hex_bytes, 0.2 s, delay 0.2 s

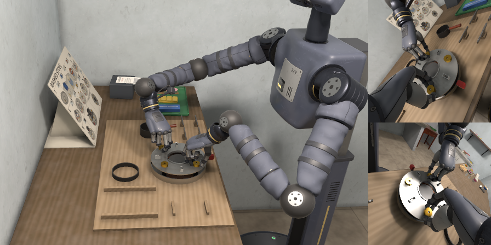R -37 805 1271, 0 100 1, 56 1 -83, 18, tips 14 31 123, 23 63 125, 6 64 124, -10 40 63, -21 39 57. L 89 804 1175, 0 100 -1, 92 0 -40, 17, tips 16 -32 124, 23 -64 124, 6 -65 124, -10 -40 61, -21 -40 56. Base. Camera 1732, 3 48 87, 100 -5 0

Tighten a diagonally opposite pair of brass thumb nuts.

8058108087F27E9D11F7C8008008008008008008008008008017FE7DD7FA8007EC7F48007FE7E3800C90F9D800800800800800800800800800800800800800800800800800800
